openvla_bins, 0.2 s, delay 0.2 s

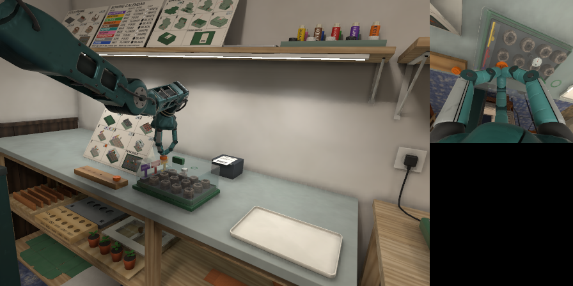R -201 34 956, -7 97 23, 74 21 -64, 1, tips 0 -10 150, 7 4 150, -8 4 149. Base. Camera 421, 7 -97 -24

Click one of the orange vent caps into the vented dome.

128 130 128 128 128 128 19 128 128 128 128 128 128 128 128 128 128 128 128
